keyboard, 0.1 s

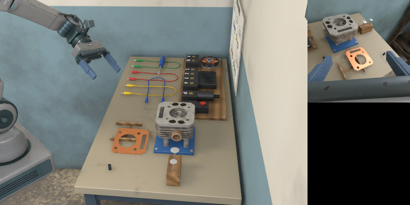R -184 550 1085, 61 54 -58, -57 -22 -79, 110. Base. Camera 1619, -2 53 85, 100 3 0

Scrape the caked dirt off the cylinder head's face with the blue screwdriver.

> a2 w3 B 25 0 2.0
